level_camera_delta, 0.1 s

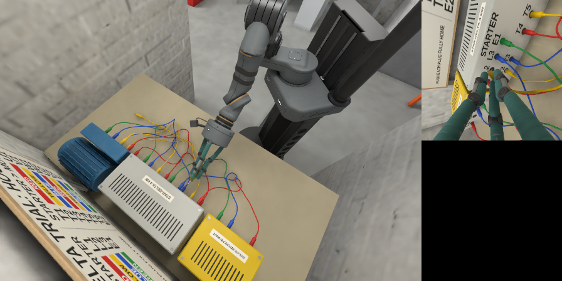R -38 659 194, -46 55 -69, -57 41 71, 15. Base. Camera 831, 2 90 45, 100 -3 0

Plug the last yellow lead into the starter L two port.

R505531485502499498485 B500500500
